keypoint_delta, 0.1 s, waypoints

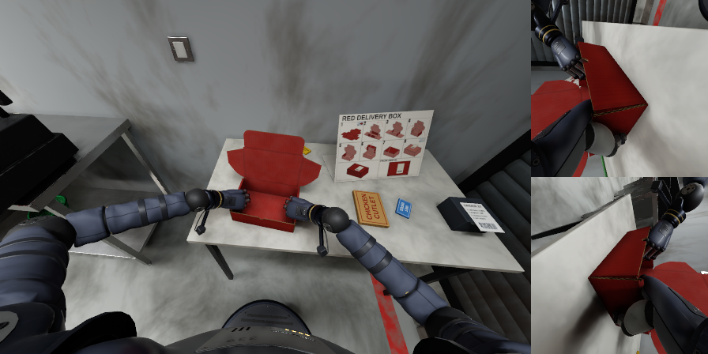R 121 619 369, 15 78 61, -98 3 21, 6, tips 14 40 122, 21 60 125, 5 61 124, -12 60 121, -28 60 109. L -114 624 419, 0 73 68, -99 -11 12, 4, tips 14 -42 122, 21 -60 123, 4 -61 124, -12 -61 121, -27 -63 109. Base. Camera 647, 0 75 66, 100 0 0

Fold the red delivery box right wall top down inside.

R492525500510488511521490509t503509497i500495498m499499500r500499500l501498499 L494512500507496505498494506t506468482i499513495m501506497r501505498l500498500 B500500500
